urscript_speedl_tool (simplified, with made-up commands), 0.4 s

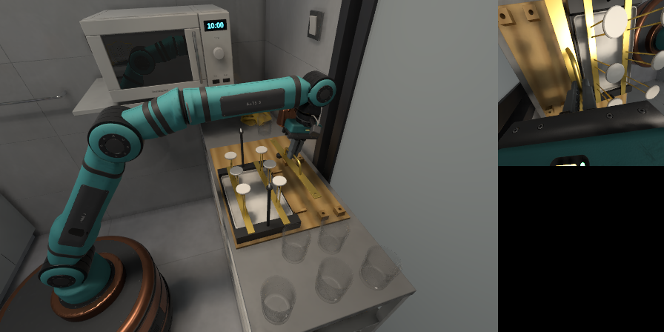R 134 459 625, -24 97 -8, -92 -25 -31, 7. Base. Camera 1420, -2 63 78, 100 3 0

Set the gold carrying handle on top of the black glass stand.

speedl(in_tool([-0.012, 0.211, -0.149, 0.06, -0.02, 0.08]), a=5)
rq_move(255)
set_base([0.000, 0.000, 0.000])
